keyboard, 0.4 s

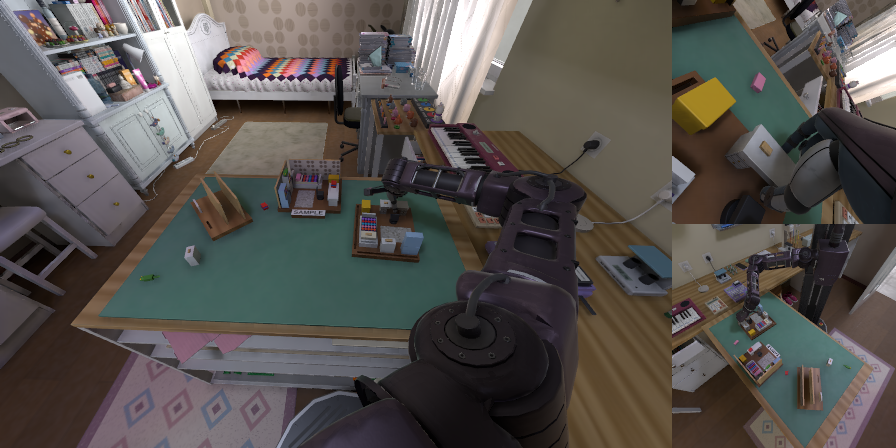R 185 476 546, 23 97 -2, 11 -1 99, 26, tips 11 13 104, 12 66 105, 6 37 54, -9 36 47, -19 35 44. Base. Head -38 46. Camera 533, 0 72 69, 100 0 0

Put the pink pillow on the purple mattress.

> r15 z2 middle 0 0 4 ring 0 -4 6 little 1 -1 3
